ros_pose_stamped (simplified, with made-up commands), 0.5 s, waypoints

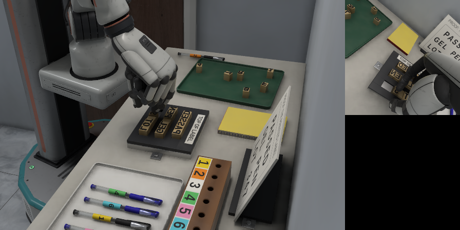R 512 -302 62, -19 -6 -98, 95 24 -20, 7, tips 29 44 177, 30 88 178, 7 57 90, -14 54 83, -30 54 78. Camera 1029 -981 598, -46 70 -55, 84 54 -2
pose: {position: {x: 0.5115, y: -0.3024, z: 0.0619}, orientation: {x: -0.610, y: -0.786, z: 0.082, w: 0.058}}
gripper: {position: 0.0068}
thumb: {thumb_x: 0.0290, thumb_y: 0.0442, thumb_z: 0.1771}
index: {index_x: 0.0300, index_y: 0.0875, index_z: 0.1776}
middle: {middle_x: 0.0073, middle_y: 0.0570, middle_z: 0.0905}
ring: {ring_x: -0.0141, ring_y: 0.0535, ring_z: 0.0835}
little: {little_x: -0.0303, little_y: 0.0535, little_z: 0.0777}

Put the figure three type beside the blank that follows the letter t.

pose: {position: {x: 0.5114, y: -0.3027, z: 0.0751}, orientation: {x: -0.608, y: -0.788, z: 0.082, w: 0.057}}
gripper: {position: 0.0078}
thumb: {thumb_x: 0.0288, thumb_y: 0.0443, thumb_z: 0.1771}
index: {index_x: 0.0300, index_y: 0.0882, index_z: 0.1778}
middle: {middle_x: 0.0074, middle_y: 0.0571, middle_z: 0.0904}
ring: {ring_x: -0.0144, ring_y: 0.0536, ring_z: 0.0833}
little: {little_x: -0.0296, little_y: 0.0536, little_z: 0.0777}
